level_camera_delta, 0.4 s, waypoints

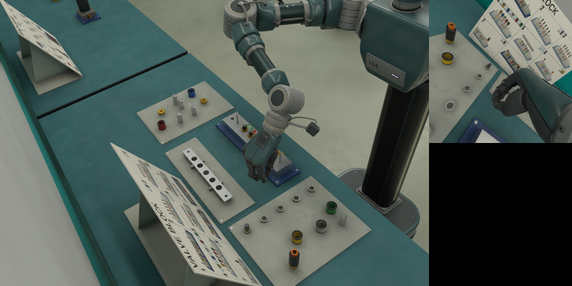R 46 844 691, 0 100 -1, -74 0 -67, 4, tips 15 35 124, 24 52 126, 7 55 125, -11 43 58, -22 41 52. Base. Camera 1733, -8 71 70, 99 11 0

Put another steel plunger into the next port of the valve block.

R512486615501515500496t500507498i499497499m499497499r500500500l500500500 B500500500
